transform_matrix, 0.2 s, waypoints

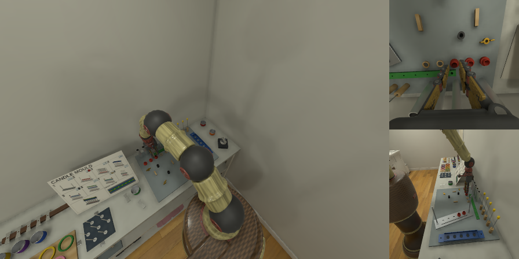R 692 78 78, 0 0 -100, 2 100 0, 28. Base. Camera 44 146 1054, 52 -39 -76, -60 -80 1
matrix: -1.000 0.022 0.001 0.692 0.022 1.000 -0.003 0.078 -0.001 -0.003 -1.000 0.078; gripper: 0.028
base: 0.000 0.000 0.000

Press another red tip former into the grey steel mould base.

matrix: -1.000 0.022 0.001 0.691 0.022 1.000 -0.003 0.078 -0.001 -0.003 -1.000 0.069
